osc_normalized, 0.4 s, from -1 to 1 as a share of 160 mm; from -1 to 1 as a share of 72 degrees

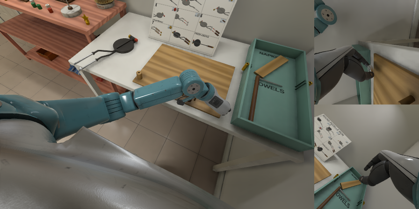R 624 -241 290, 49 11 -87, 84 19 50, 12, tips 15 28 124, 15 67 126, 6 44 74. L 510 -88 37, 64 -26 -72, 38 93 0, 10, tips 15 -27 124, 15 -62 125, 7 -44 64. Base. Head 26 59. Camera 141 30 515, 46 23 -86, 45 -90 0

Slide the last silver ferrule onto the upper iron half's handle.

[0.000, 0.000, 0.000, 0.000, 0.000, 0.000, 0.74, 0.000, 0.000, 0.000, 0.000, 0.000, 0.000, 0.000, 0.000, 0.000, -0.033, 0.145, 0.459, -0.078, 0.124, 0.187, 1.00, -0.011, 0.037, 0.016, -0.006, -0.037, 0.017, 0.000, -0.005, 0.003, 0.000, 0.000, 0.000, 0.000, 0.000]
